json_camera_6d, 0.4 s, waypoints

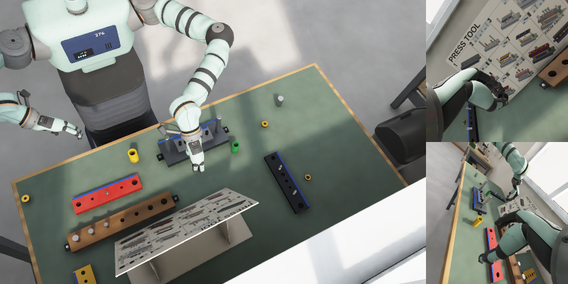R -462 -25 1140, 12 41 90, 98 10 -18, 69, tips 12 -2 104, 20 80 106, 6 81 105. L -57 74 1147, -5 44 89, -44 -81 38, 12, tips 13 -25 105, 20 -49 106, 5 -51 105. Base. Camera 1229, 4 -45 -89
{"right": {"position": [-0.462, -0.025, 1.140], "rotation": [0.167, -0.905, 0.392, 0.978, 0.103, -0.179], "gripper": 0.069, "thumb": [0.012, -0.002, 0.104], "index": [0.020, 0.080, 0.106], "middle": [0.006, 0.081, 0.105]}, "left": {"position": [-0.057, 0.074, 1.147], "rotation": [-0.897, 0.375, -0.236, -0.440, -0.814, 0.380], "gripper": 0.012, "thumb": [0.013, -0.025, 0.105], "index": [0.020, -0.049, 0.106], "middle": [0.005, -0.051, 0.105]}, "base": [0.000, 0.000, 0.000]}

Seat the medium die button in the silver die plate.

{"right": {"position": [-0.461, -0.025, 1.140], "rotation": [0.167, -0.904, 0.393, 0.978, 0.102, -0.179], "gripper": 0.070, "thumb": [0.013, -0.002, 0.104], "index": [0.020, 0.081, 0.106], "middle": [0.006, 0.081, 0.105]}, "left": {"position": [-0.066, -0.016, 1.258], "rotation": [-0.978, 0.156, -0.136, -0.200, -0.880, 0.430], "gripper": 0.000, "thumb": [0.015, -0.039, 0.100], "index": [0.018, -0.041, 0.103], "middle": [0.005, -0.043, 0.102]}, "base": [0.000, 0.000, 0.000]}
